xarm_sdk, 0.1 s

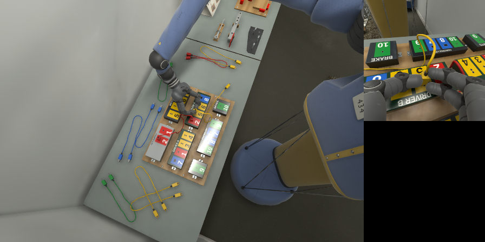R 544 -329 920, -47 62 -63, 77 64 6, 6, tips 0 -14 159, 15 14 162, -15 14 163. Base. Camera 627 86 2005, 0 -32 -95, -99 16 -5
arm.set_servo_cartesian([543.9, -328.8, 920.0, 174.7, -50.7, 133.7])
arm.set_gripper_position(34)
arm.move_thumb(0.0, -14.4, 158.7)
arm.move_index(15.2, 14.3, 161.8)
arm.move_middle(-15.2, 13.8, 162.6)
base.move(0.0, 0.0, 0.0)

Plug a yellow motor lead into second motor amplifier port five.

arm.set_servo_cartesian([543.5, -331.5, 927.5, 174.7, -50.7, 133.7])
arm.set_gripper_position(0)
arm.move_thumb(0.0, 5.7, 144.5)
arm.move_index(15.2, -6.5, 149.7)
arm.move_middle(-15.2, -6.9, 149.3)
